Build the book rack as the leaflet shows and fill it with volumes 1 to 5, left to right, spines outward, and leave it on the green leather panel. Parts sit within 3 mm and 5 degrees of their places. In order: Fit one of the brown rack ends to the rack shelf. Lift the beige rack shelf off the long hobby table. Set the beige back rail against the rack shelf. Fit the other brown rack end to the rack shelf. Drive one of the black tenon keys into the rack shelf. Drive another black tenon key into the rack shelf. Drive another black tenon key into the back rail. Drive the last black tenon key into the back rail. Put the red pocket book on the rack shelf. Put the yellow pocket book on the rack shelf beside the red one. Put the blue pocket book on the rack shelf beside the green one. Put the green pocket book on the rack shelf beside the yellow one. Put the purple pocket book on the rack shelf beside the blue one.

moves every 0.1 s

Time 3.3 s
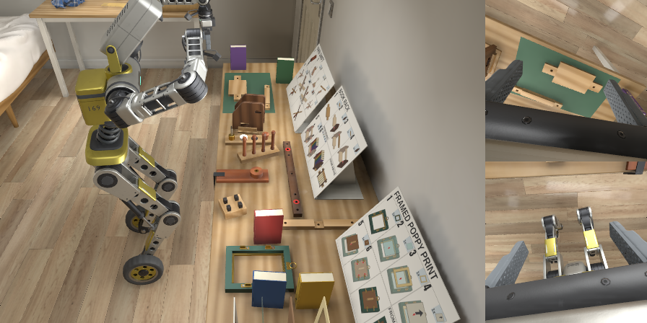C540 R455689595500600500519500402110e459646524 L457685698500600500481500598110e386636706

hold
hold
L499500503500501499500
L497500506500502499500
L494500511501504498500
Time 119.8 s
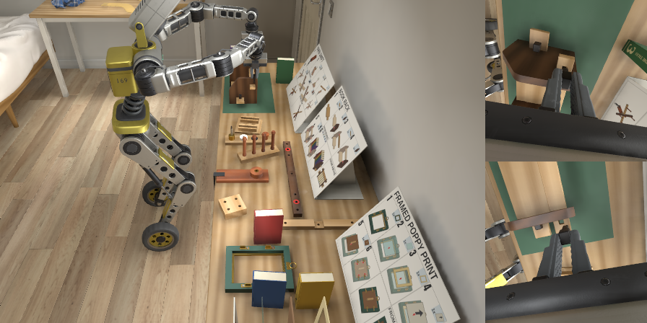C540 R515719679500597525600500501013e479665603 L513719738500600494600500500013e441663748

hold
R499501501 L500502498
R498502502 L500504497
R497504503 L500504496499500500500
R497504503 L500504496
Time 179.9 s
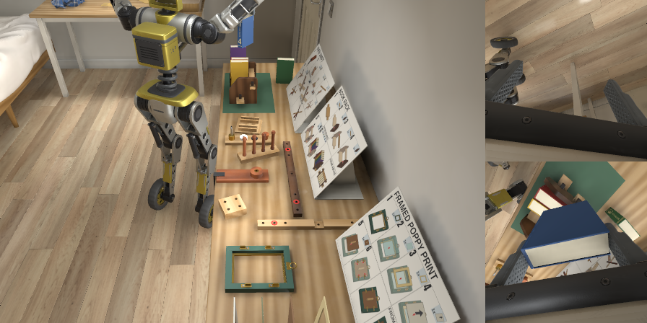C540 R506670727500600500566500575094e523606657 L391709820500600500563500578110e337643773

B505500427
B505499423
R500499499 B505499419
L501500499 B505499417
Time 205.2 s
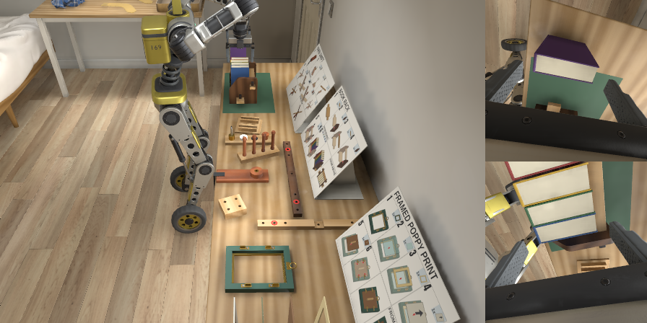C540 R498709701500600501600500500110e503618637 L495720785500600500600500503110e427652807

L500501501499500500500
hold
hold
hold
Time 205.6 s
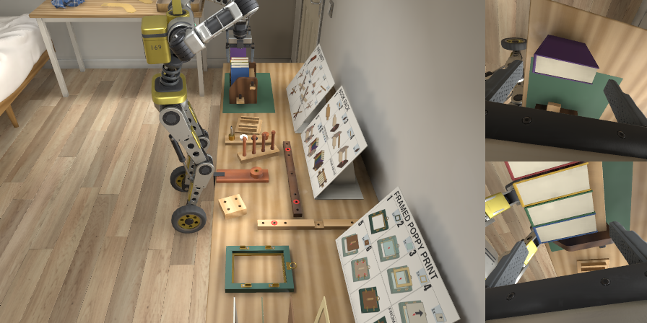C540 R498709701500600501600500500110e503618637 L495720785500600500600500503110e427652807

L499507500
L499515500501500501500
L499521500
R500500500 L500523500
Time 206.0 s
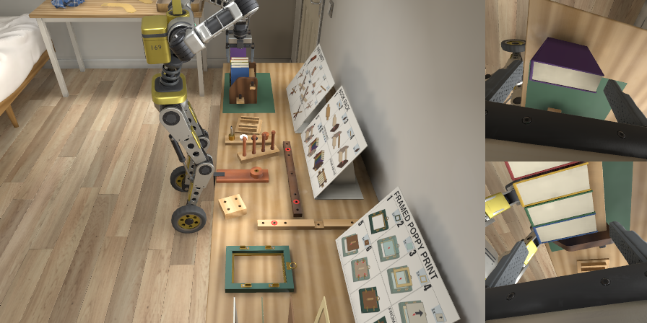C540 R498709701500600501600500501110e503618637 L494725785499600500600501503110e428652807

L500521500
L500516500
L500509500
hold
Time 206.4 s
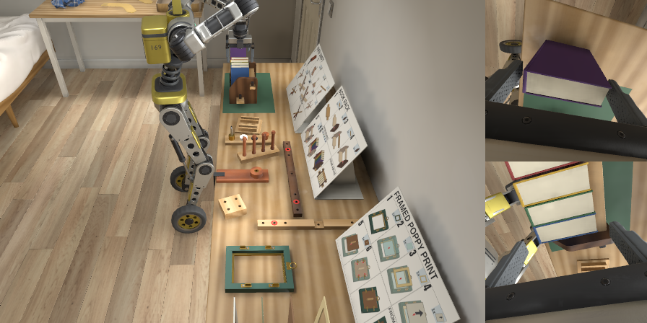C540 R498709701500600501600500501110e503618637 L494732785499600500600501503110e430653807

hold
L500499500500500500471
hold
L500500500
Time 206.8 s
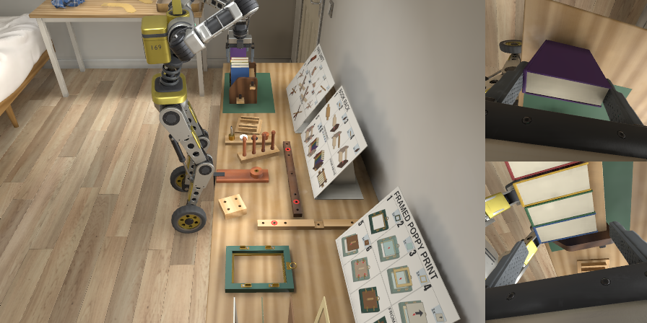C540 R498709701500600501600500501110e503618637 L494732785499600500600501503094e430653807

hold
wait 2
R504500491 L500490499
R510500481 L500479497
R517500467e503497468 L503467490
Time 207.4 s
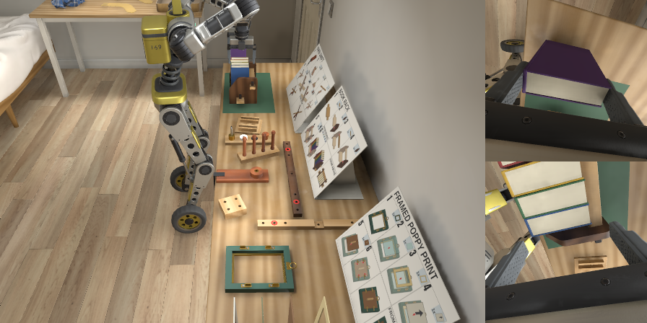C540 R500709695500600501600500500110e504618634 L494727784499600500600501503094e429653807

R522500457e501497459 L504459482
R526500450e500500451 L505455476500501499500
R527501448e498503449 L506455472
R526501450e495504452 L506456470
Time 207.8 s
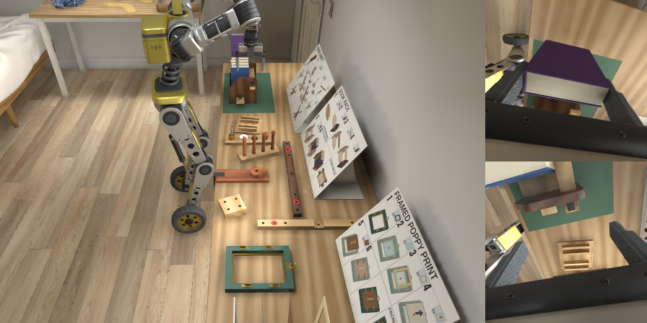C540 R510709677500600501600500501110e504618614 L496710775500600500600500502094e431649807

R523501454e494510454 L506457469
R518500464e496515462 L506458468
R512501476e497512474 L505459466500501500500
R506500489 L503463463
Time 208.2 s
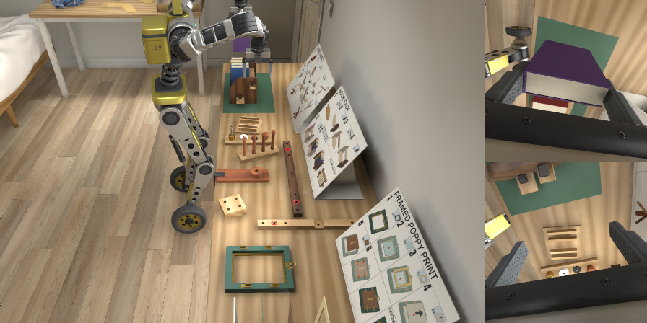C540 R518709661500600501600500501110e502623598 L499691760500600501600500501094e440641804

L500469459
R500500500 L498476454
L496482451e527476481
L494488451e525477480
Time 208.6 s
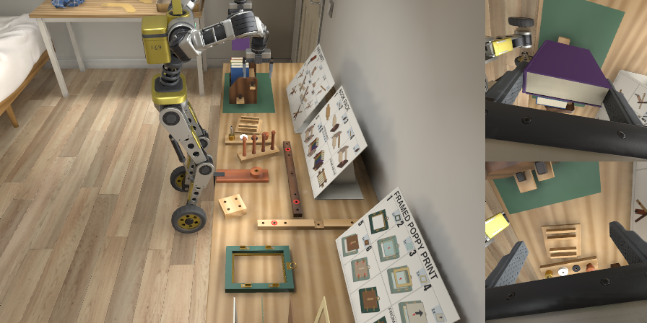C540 R518709661500600501600500501110e502623597 L498681740500600501600500501094e451632797

L493493455e524481479
L494497464e520487483
L496499475e514491487
L498500487499501500500
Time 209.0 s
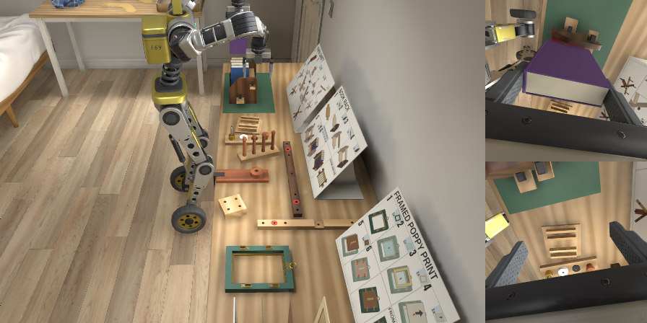C540 R518709661500600501600500500110e502623597 L495680727500600501600500501094e460625790

hold
hold
hold
L500499491
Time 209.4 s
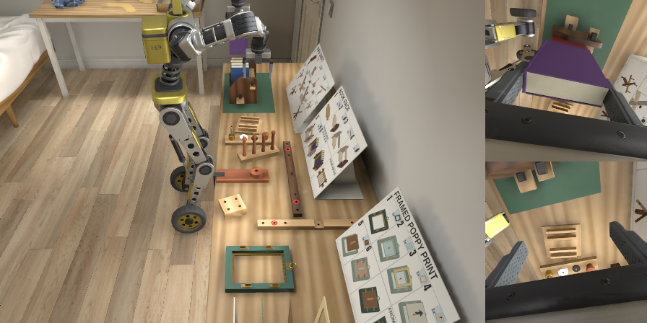C540 R518709661500600501600500501110e502623597 L495680726500600500600500501094e460625789

L500500481
L500500471
L500499466
L500499463e521487470
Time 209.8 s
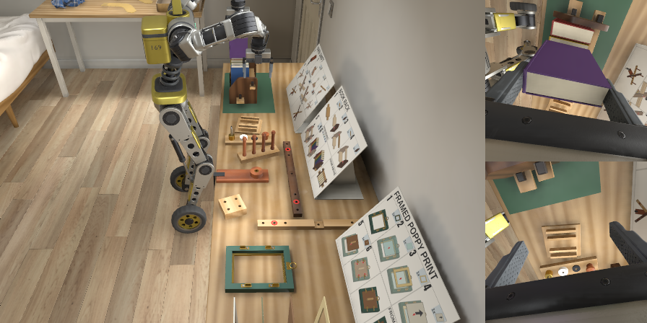C540 R518709661500600501600500500110e502623597 L495680713500600500600500500094e468622782

L499499462e520487468
L500499462e519489467
L500500463500500500500
L500502467
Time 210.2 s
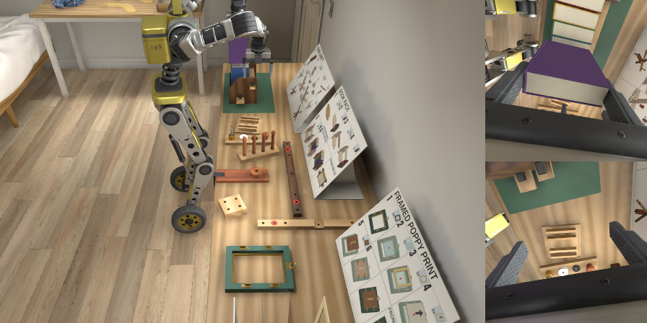C540 R518709661500600501600500500110e502623597 L495681697500600501600500501094e476618768

L500504472
L500508483
L500512494
L499509500
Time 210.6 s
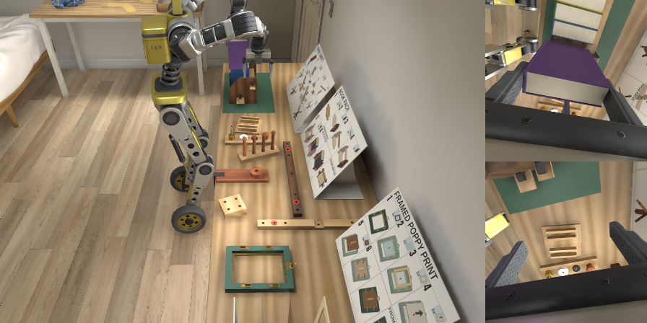C540 R518709661500600501600500501110e502623597 L495685691500600500600500501094e481618761

hold
hold
hold
L501501501
L501503500
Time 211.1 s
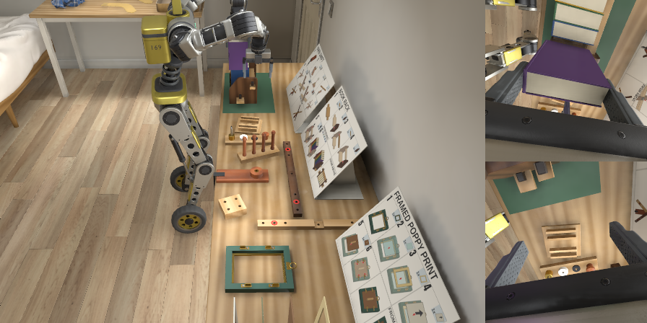C540 R518709661500600501600500500110e502623597 L495685691500600500600500501094e481619761

L500504500
L500504499
L500504500
L500505500500499500500e500499498
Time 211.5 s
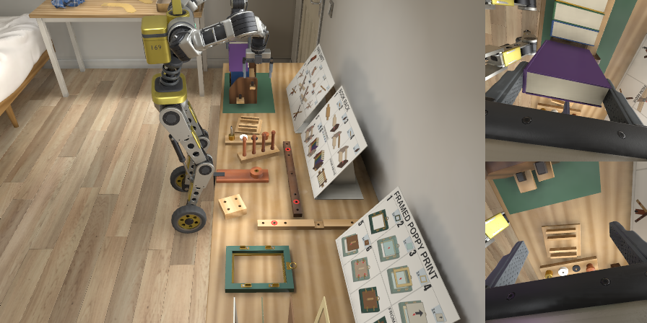C540 R518709661500600501600500500110e502623597 L495687691500600500600500501094e481620761

L500505500
L501504501
L500504501
L500504502
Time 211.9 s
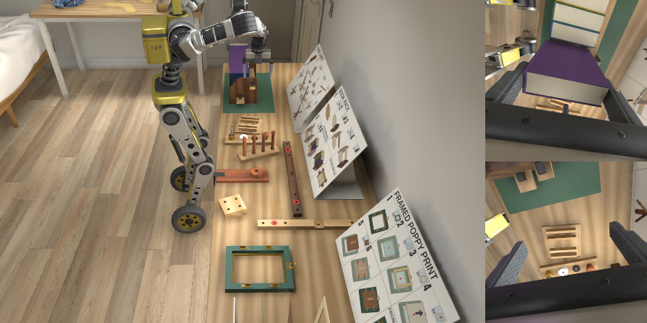C540 R518709661500600501600500500110e502623597 L495690691500600500600500501094e482620761

L500504502
L500504502
L500505501
L500505501
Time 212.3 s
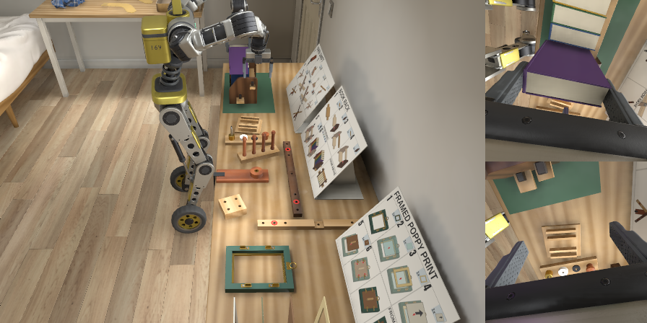C540 R518709661500600501600500500110e502623597 L495691692500600500600500501094e482621761

L500504501
L500504500
L499505500
L499505500
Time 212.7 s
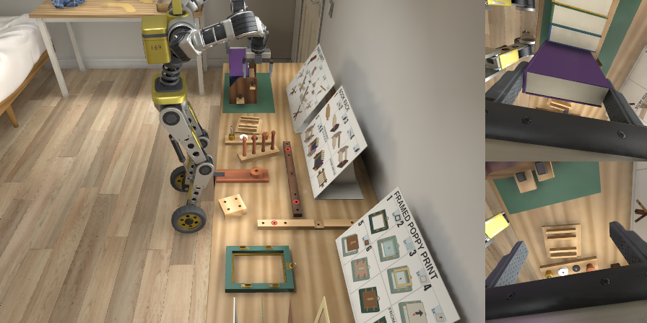C540 R518709661500600501600500500110e502623597 L495694692500600500600500501094e483622761

L500504500
L500504500
L500503500
hold
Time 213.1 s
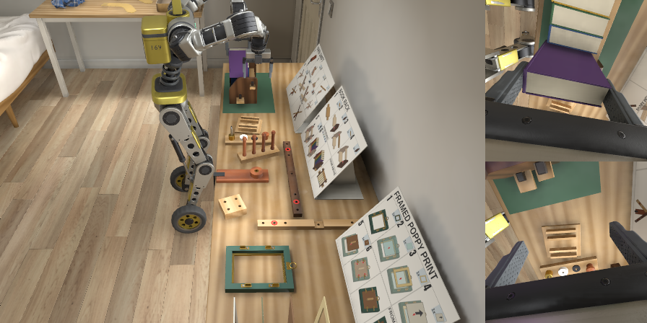C540 R518709661500600501600500500110e502623597 L495696692500600500600500501094e483623761

hold
hold
L500510499
L501520499e505506495
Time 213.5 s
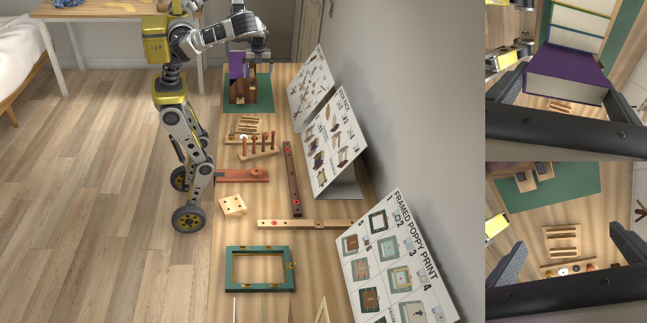C540 R518709661500600501600500500110e502623597 L495698692500600500600500502094e484624761

L501528499500501501500
L502531500
L502532500
L503530500
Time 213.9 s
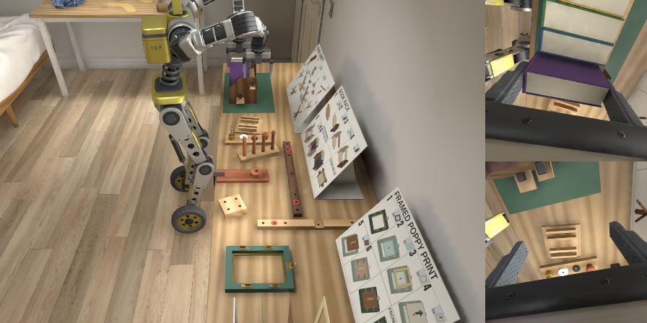C540 R518709661500600501600500501110e502623597 L496711692499600500600501501094e487630759

L503526499
L502521500e505509494
L501516500
L500512500
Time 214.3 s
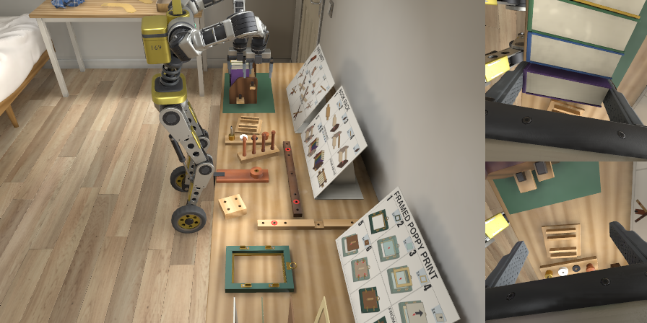C540 R518709661500600501600500500110e502623597 L497721692499600500600501501094e490635756

L499507500
L500503500500500500516
hold
hold
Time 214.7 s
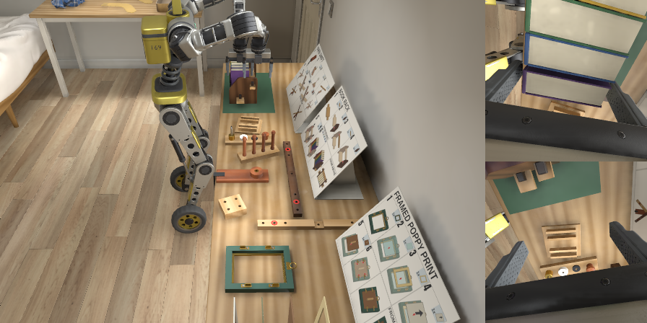C540 R518709661500600501600500500110e502623597 L497723692499600500600501501110e490636756

hold
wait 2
L500489500
L500477500
L500465500
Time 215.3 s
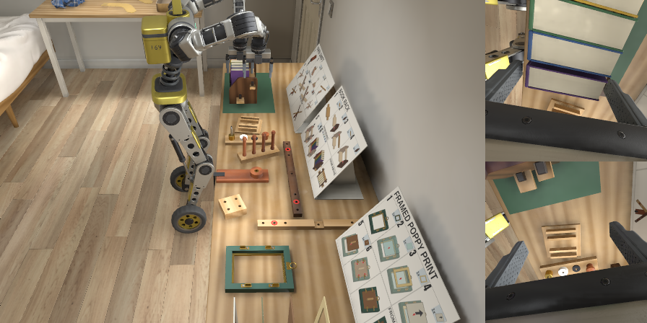C540 R518709661500600501600500500110e502623597 L497718692499600500600501501110e489634757

L500457500e489477506
L500451500e487474506
L500451500e487477505
L500461500
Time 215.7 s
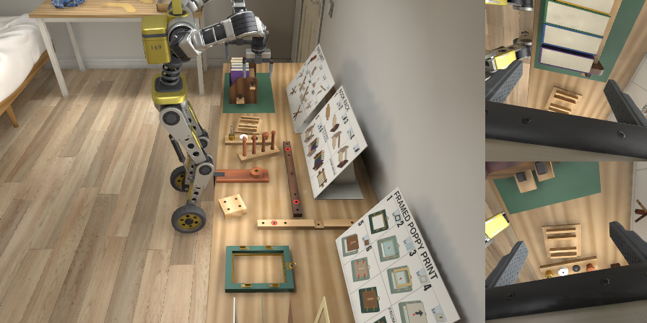C540 R518709661500600501600500500110e502623597 L497699692499600500600501501110e484624760

L500473500
L500487500
hold
L500500500
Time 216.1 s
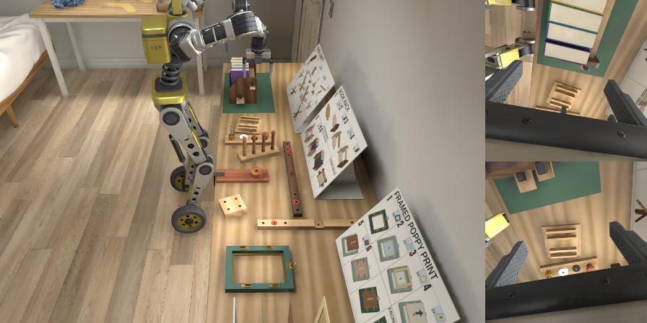C540 R518709661500600501600500500110e502623597 L497691692499600500600501501110e482621761

hold
hold
hold
hold
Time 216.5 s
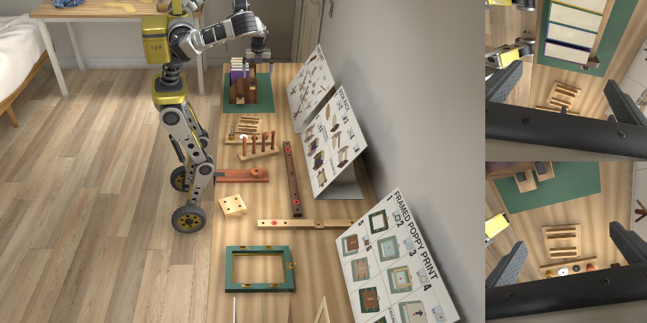C540 R518709661500600501600500500110e502623597 L497691692499600500600501501110e482621761

hold
hold
hold
hold
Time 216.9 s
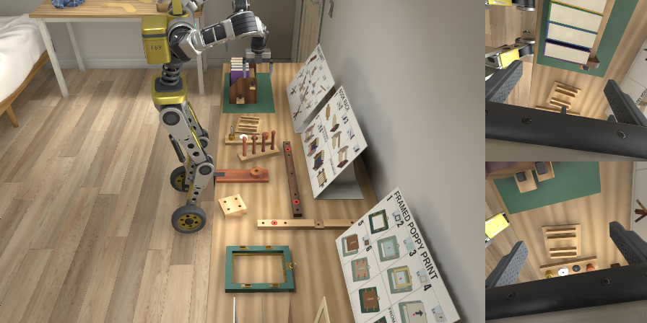C540 R518709661500600501600500500110e502623597 L497691692499600500600501501110e482621761

done
